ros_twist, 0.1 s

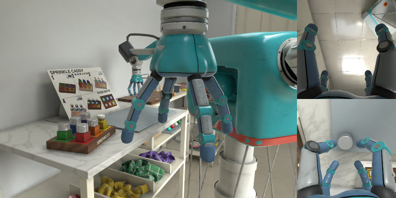R 196 -775 96, -1 1 -100, 100 9 -1, 54, tips 0 -34 123, 33 0 123, 0 33 123, -33 0 123. L 393 371 236, 0 0 -100, 0 -100 0, 126, tips 0 73 123, 73 0 123, 0 -73 123, -73 0 123. Base. Camera 515 646 335, -27 -95 -18, -96 27 1

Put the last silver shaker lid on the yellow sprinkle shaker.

right_twist: {linear: {x: -0.004, y: -0.007, z: -0.008}, angular: {x: 0.00, y: 0.00, z: 0.05}}
right_gripper: {position: 0.054}
right_thumb: {thumb_x: 0.000, thumb_y: 0.000, thumb_z: 0.000}
right_index: {index_x: 0.000, index_y: 0.000, index_z: 0.000}
right_middle: {middle_x: 0.000, middle_y: 0.000, middle_z: 0.000}
right_ring: {ring_x: 0.000, ring_y: 0.000, ring_z: 0.000}
left_twist: {linear: {x: 0.000, y: 0.000, z: 0.000}, angular: {x: 0.00, y: 0.00, z: 0.00}}
left_gripper: {position: 0.126}
left_thumb: {thumb_x: 0.000, thumb_y: 0.000, thumb_z: 0.000}
left_index: {index_x: 0.000, index_y: 0.000, index_z: 0.000}
left_middle: {middle_x: 0.000, middle_y: 0.000, middle_z: 0.000}
left_ring: {ring_x: 0.000, ring_y: 0.000, ring_z: 0.000}
cmd_vel: {linear: {x: 0.000, y: 0.000}, angular: {z: 0.00}}
